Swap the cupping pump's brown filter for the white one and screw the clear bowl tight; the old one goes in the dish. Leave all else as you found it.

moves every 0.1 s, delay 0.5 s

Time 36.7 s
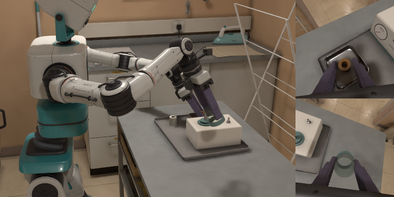C521 R558636564545589499534482408051e480599510 L563682666555584493488500401046e472633722

L462484488500503502510
L455494487500504502500
L452500486501504502500
L452506485501504502500
L456511486500504502500
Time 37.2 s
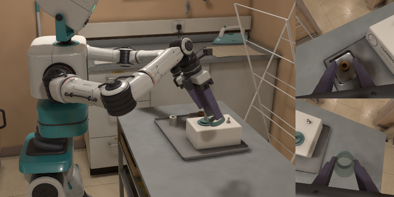C521 R558636564545589499534482408051e480599510 L559665665555583493488500401046e473627723

L470518491500504502500
L485521495500503502500
L494515497
L498506499
hold
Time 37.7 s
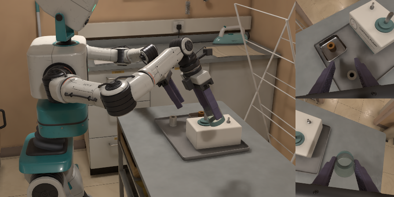C521 R558636564545589499534482408051e480599510 L537663658552585490481500402056e469628729

hold
L502507500
L503514500500500500495
L502518500
L501519500500500500490
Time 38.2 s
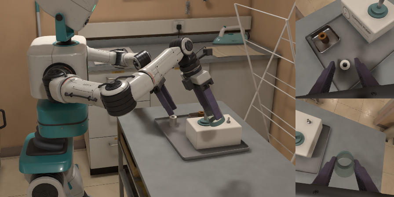C521 R558636564545589499534482408051e480599510 L528671656550586488477500403056e466632731

L500515500
L500510500
L500505500
hold
hold
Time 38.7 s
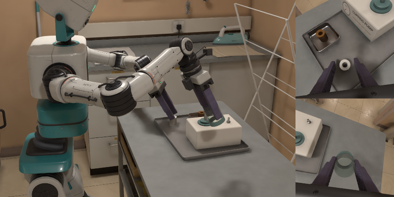C521 R558636564545589499534482408051e480599510 L529677656550586488477500403046e465634731

L500500500500500500480
hold
hold
hold
hold
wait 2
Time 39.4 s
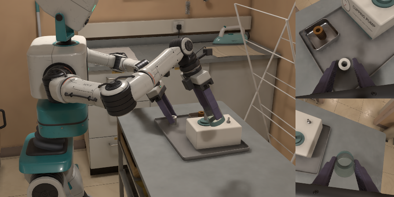C521 R558636564545589499534482408051e480599510 L529681656550586488477500403046e464636731

hold
L500487500
L500473500
L500461499500501500500e510478499
L502453496500503500500
L507450490500504500500
L512453484500505501500
L518461476500505500500
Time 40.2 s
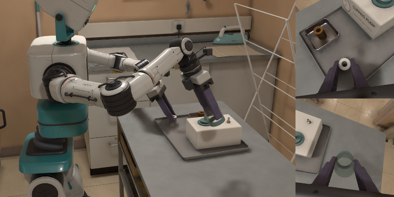C521 R558636564545589499534482408051e480599510 L529679656550586488477500403031e465635731

L523469468500505499500
L527480463500505499500
L530489460500505500500
L531496458500505499500
L531500458499505499500
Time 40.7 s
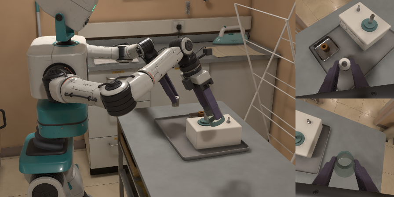C521 R558636564545589499534482408051e480599510 L532654652549586485471500404031e472622727

L530501461499504499500
L527501466500503499500
L519501476
L512501485
L506501494
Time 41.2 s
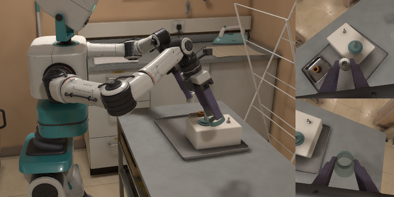C521 R558636564545589499534482408051e480599510 L547644631547586481462500407031e483614706

hold
hold
hold
hold
L500502500
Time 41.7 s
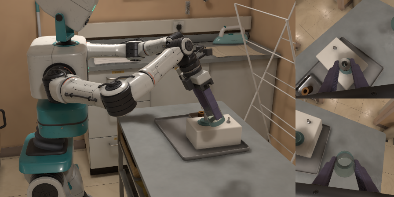C521 R558636564545589499534482408051e480599510 L558645615546586479458500409031e486610688

L500505500
L500508500
L500510500
L500513500
L500515500
L500516500
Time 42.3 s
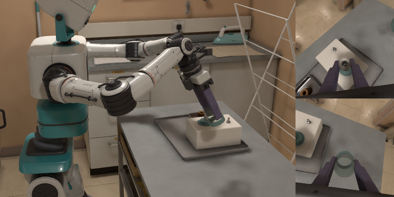C521 R558636564545589499534482408051e480599510 L559645615546586479458500409031e486610687

L500515500
L500511500
L500507500500500500519
hold
L500501500
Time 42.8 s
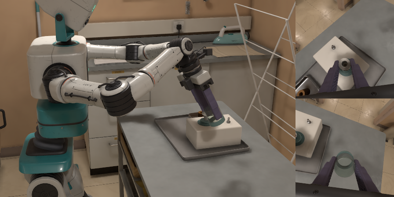C521 R558636564545589499534482408051e480599510 L559651615546586479458500409031e486613688

hold
hold
hold
hold
hold
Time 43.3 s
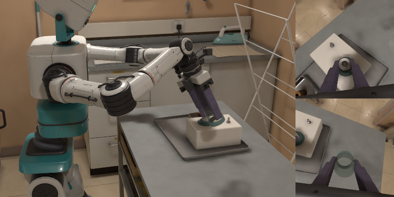C521 R558636564545589499534482408051e480599510 L559656615546586478458500409031e486616689

L498488501
R500500502 L496476503500500500503
R500500511500500503500 L492467509
R500501522500500506500 L488466518500499500504
R501501535500500509500 L483477531500497501500
R501502543500500511500 L479491541500494502506
R501501547500500512500 L477497545500492502500
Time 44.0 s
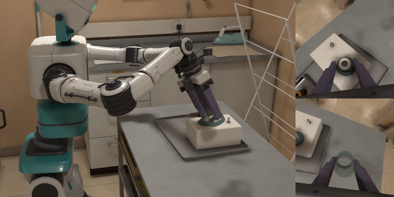C521 R558636564545589499534482408051e480599510 L559655615546586479458500409050e486615689

R500501547500500511500 L476499545501492502500
R500501546500500511500 L476499544501492502500e488507533
R500501546500500512500 L476498545501492503503
R500503546500500512500 L476499545501492503500
R500506544500500511500 L477499544501492503500
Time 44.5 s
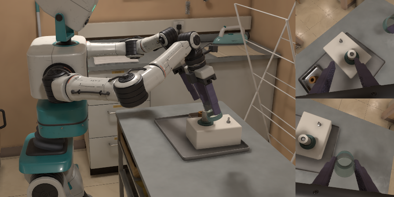C521 R558637578533595500536487408051e490596523 L551641627547586481462500407056e484610701

R499510534500500508500 L481499537501494502500
R499514523500501505500 L486499527501496502500
R500521511 L492500513
R500527503501500500500 L497501503500499501500
R500527499 L500501500
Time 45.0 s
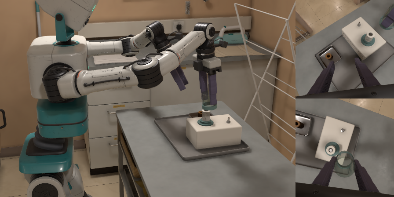C521 R558638604509600500538496408051e501592553 L538640652547588488477500403059e477613721

R500523499
R500518500
R500513500
R500508500
R500504499
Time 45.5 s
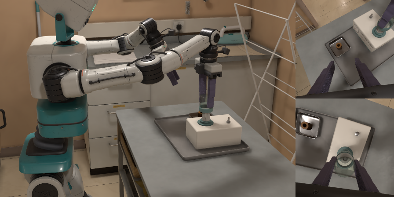C521 R558648615500600500538499407051e503596566 L532639664546589492484500401059e472614730

R500502500
hold
hold
R500502500500522500500
R500502500500545500500
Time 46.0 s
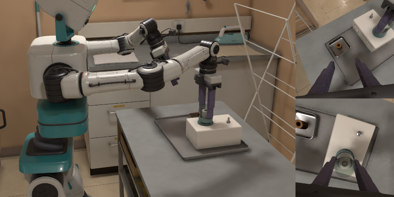C521 R558656615500600500538500407052e503601564 L532639664545589492484500401059e472614730

R500502500500553500500
R500502500500553501500
R500502500500554501500
R500502500500554500500
R500502500500554500500
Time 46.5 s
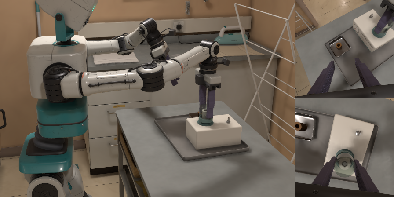C521 R558657615500600500525500403051e503601564 L532639664545589492484500401059e472614730

R500502500500554500500
R500502500500554500500
R500501500500554500500
R500501500501554500500
R500501500501553500500
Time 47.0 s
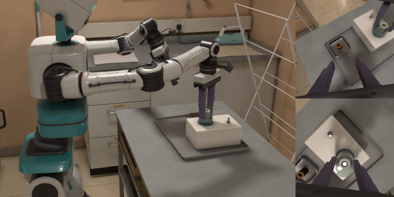C521 R558657615500600500432500427051e503601564 L532639664545589492484500401059e472614730

R500501500500553500500
R500501500500551500500
R500501500501538500500
R500501500500525500500
R500501500500519500500
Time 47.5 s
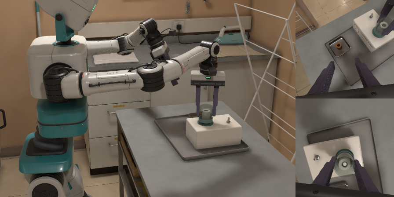C521 R558657615500600500402500520051e503601565 L532639664545589492484500401059e472614730

R500501500501518500500
R500501500500517500500
R500501500500517500500
R500501500500517500500
R500501500500518500500
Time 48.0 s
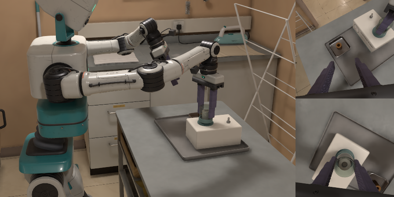C521 R558657615500600499445500584051e503601565 L532639664545589492484500401059e472614730

R500501500500518500500
R500501500500517500500
R500501500500517500500
R500501500500520500500
R500501500500533499500
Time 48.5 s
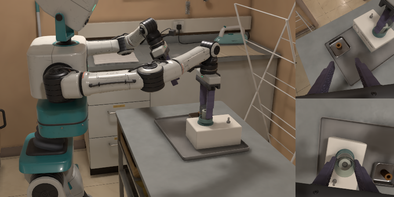C521 R558657615500600500473500596051e503601565 L532639664545589492484500401059e472614730

R500501500500543499500
R500501500500537500500
R500501500500525500500
R500501500500518499500
R500501500500517500500
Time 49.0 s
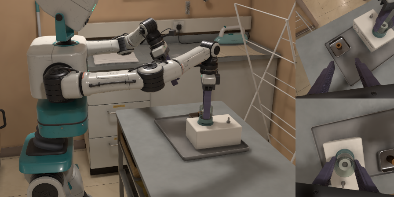C521 R558657615500600500507500600051e503601565 L532639664545589492484500401059e472614730

R500501500500518500500
R500501500500520500500
R500501500500532500500
R500501500500546500500
R500501500500552500500
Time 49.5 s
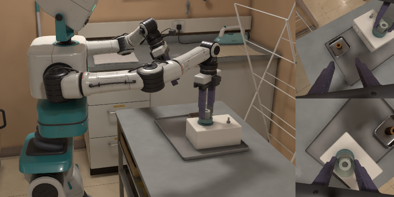C521 R558657615500600500562500578051e503602565 L532639664545589492484500401059e472614730

R500501500500549500500
R500501500500531500500
hold
hold
hold
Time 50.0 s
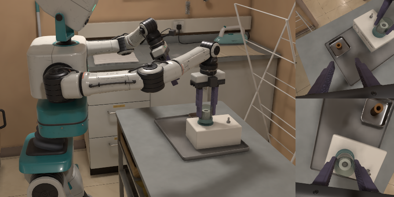C521 R558657615500600500592500539051e503602565 L532639664545589492484500401059e472614730

R500500500500500500510
hold
hold
hold
R500500500500488500500
R500500500500467500500
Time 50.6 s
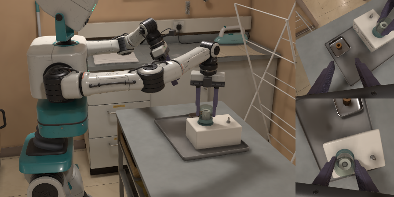C521 R558657615500600500599500483051e503602564 L532639664545589492484500401059e472614730

R500500500500454500500
R500500500500450500500
R500500500500448500500
R500500501500448500500
R500500501500449499500
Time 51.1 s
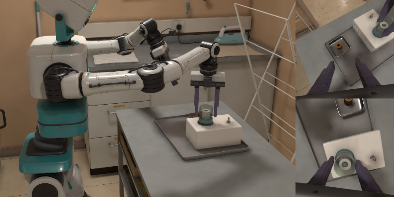C521 R558657615500600500600500490061e503602564 L532639664545589492484500401059e472614730

R500500500500449499500
R501500499500449500500
R500500500500448500500
R500500500500448500500
R500500500500449500500
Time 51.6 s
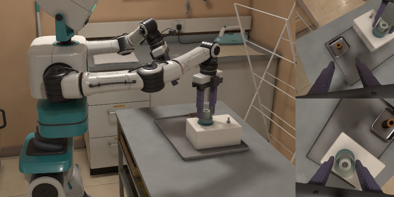C521 R558657615499600500567500575061e503602565 L532639664545589492484500401059e472614730

R500500500500449500500
R500500500500448500500
R500500500500449500500
R500500500500449500500
R500500500500448500500
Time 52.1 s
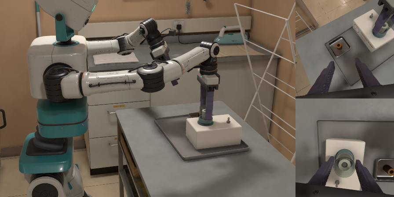C521 R558657615500600500475500597061e503601564 L532639664545589492484500401059e472614730

R500500500500448500500
R500500500500449500500
R500500500500449500500
R500500500500449500500
R500500500500449500500
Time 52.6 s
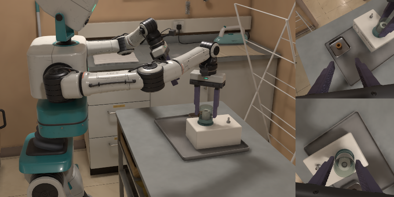C521 R558657615500600500409500542061e503601564 L532639664545589492484500401059e472614730

R500500500500448500500
R500500500500448500500
R500500500500449500500
R500500500500449500500
R500500500499460500500
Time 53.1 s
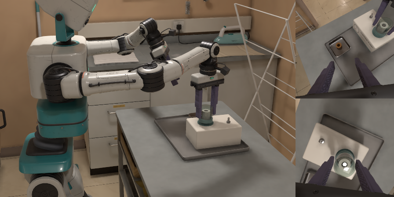C521 R558657615500600500420500440061e503601564 L532639664545589492484500401059e472614730

R500500500499481500500
hold
hold
R500500500500501500481
hold
